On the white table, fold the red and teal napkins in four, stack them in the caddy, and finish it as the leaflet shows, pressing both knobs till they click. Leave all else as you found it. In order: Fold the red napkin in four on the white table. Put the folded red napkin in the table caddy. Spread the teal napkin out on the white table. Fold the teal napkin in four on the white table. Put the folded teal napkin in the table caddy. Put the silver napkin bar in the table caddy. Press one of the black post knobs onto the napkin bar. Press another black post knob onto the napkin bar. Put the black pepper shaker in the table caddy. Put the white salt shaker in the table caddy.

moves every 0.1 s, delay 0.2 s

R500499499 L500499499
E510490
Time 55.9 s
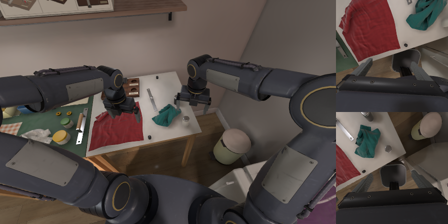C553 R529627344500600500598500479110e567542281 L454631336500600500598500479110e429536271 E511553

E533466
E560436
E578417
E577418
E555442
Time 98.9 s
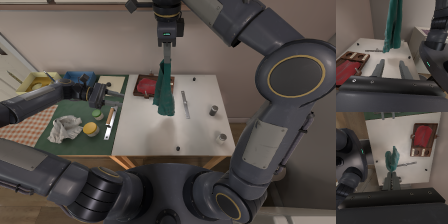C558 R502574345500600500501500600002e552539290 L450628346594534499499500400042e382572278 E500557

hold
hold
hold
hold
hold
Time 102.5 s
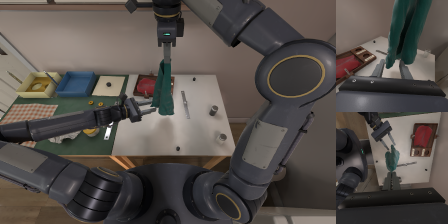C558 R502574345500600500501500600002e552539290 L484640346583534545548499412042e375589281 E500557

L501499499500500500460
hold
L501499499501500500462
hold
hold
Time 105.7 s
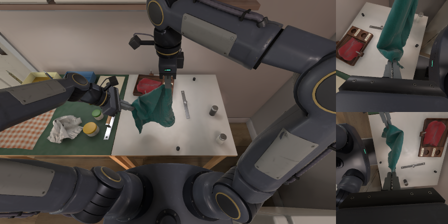C558 R502592331500600500501500600002e562535280 L461624332552584519523508403002e421535254 E500557

R502516486 L478484485495507517500
R501516486 L478484485495507517500
R501516485 L477483485495507517500
R501515485 L477482485496507517500
R501514486 L478483486496506516500
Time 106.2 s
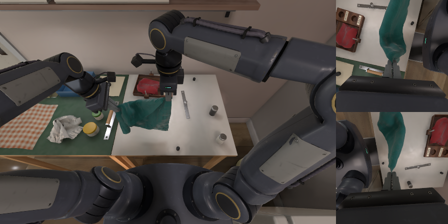C558 R502601323500600500501500600002e564534276 L448615324523597507509505400002e429532246 E500557

R501513487 L481485488496505514500
R501510490 L486489491497504510500e508499496
R501506494 L492493494498503506500
R500502497 L496497496499501503500
hold
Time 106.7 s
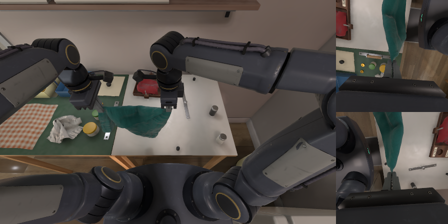C558 R503607318500600500501500600002e565534274 L439608319502600500500500400002e434532243 E500557

hold
L501499499
hold
hold
hold
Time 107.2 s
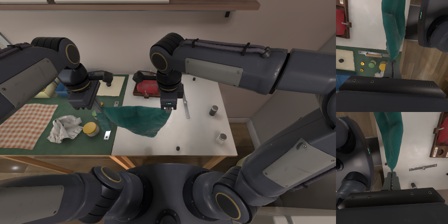C558 R502608318500600500501500600002e565534274 L438608319501600500500500400002e434532243 E500557

R500500499
hold
hold
hold
hold
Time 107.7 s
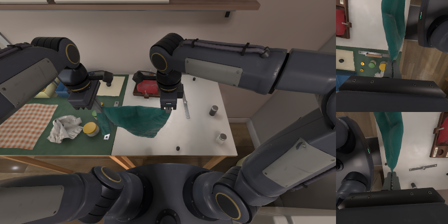C558 R502608318500600500501500600002e565534274 L439608319501600500500500400002e434532243 E500557

hold
hold
hold
hold
hold
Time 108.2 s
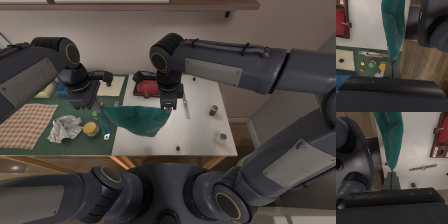C558 R502608318500600500501500600002e565534274 L439608319501600500500500400002e434532243 E500557

hold
hold
hold
hold
hold
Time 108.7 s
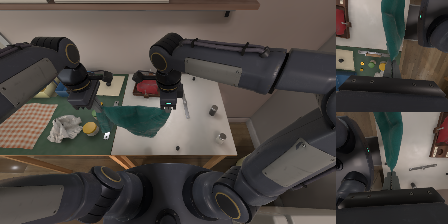C558 R502608318500600500501500600002e565534274 L439608319501600500500500400002e434532243 E500557

hold
hold
hold
hold
hold
hold
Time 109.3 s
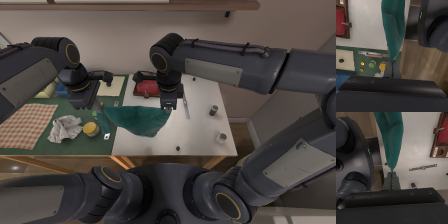C558 R502608318500600500501500600002e565534274 L439608319501600500500500400002e434532243 E500557

hold
hold
hold
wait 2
L501506499
R501500499 L502515499
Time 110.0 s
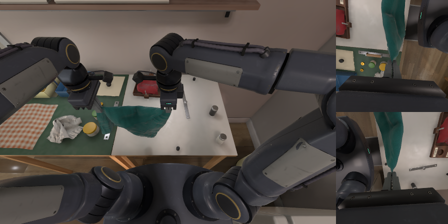C558 R502608318500600500501500600002e565534274 L439608319501600500500500400002e434532243 E500557

R502500499 L503528499
R503500499 L505539499
R503501501 L505545501
R503503503 L505543503
R502505506 L504532506
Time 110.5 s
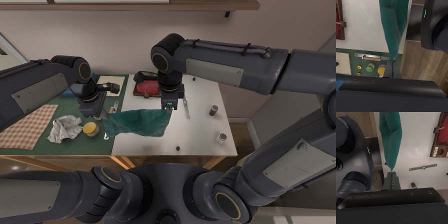C558 R503608318500600500501500600002e566534274 L440625319501600499500499400002e425533250 E500557

R501506509 L502520509
R500508514 L501514513
R500512519 L500514518
R501520528 L500520526e470524540
R501527537 L500527533e470531548
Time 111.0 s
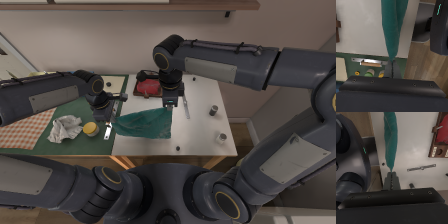C558 R504613325500600499501501600002e564535279 L441637325501600500499500400002e411540264 E500557

R500531540 L500530535
R500533541 L501530533
R501535540 L501528529
R501537539 L500528527
R500537538 L500527525
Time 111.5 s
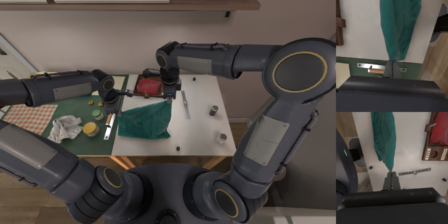C558 R504630347500600499501501600002e556543296 L441654343501600499499499400002e401556289 E500557

R500537538 L501526524
R501537537 L501525523
R501536533 L501522521
R501533528 L500518517
R501528521 L500512512
